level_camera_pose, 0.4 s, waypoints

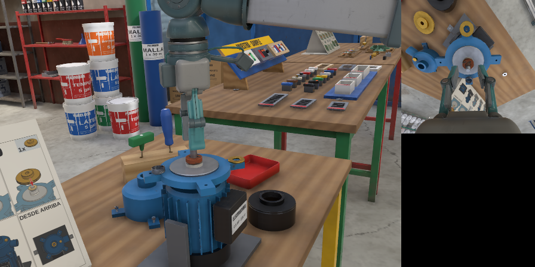R -23 205 609, -1 100 0, 25 0 -97, 42. Base. Camera 451, -2 31 95, 100 5 0
R494551402499600500525500403042 B500500500

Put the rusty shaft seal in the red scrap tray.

R494559402500600500525500403042
